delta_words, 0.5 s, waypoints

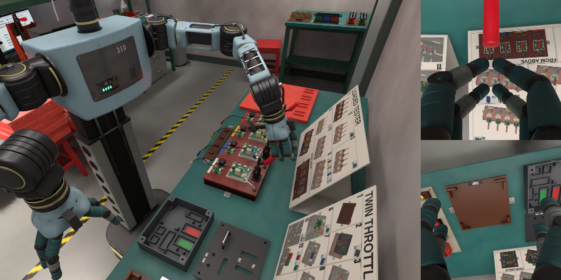R -275 450 249, 0 100 0, 59 0 81, 112, tips 19 -66 131, 19 66 131, -19 66 131, -19 -66 131. L 211 527 549, 36 92 -17, 44 -1 90, 3, tips 19 9 131, 19 -10 131, -19 -9 131, -19 10 131. Base. Camera 707, -3 64 77, 100 5 0

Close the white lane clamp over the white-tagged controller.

R right 0 L down 17 tipright 1t500500500i500500500m500500500r500500500 B500500500
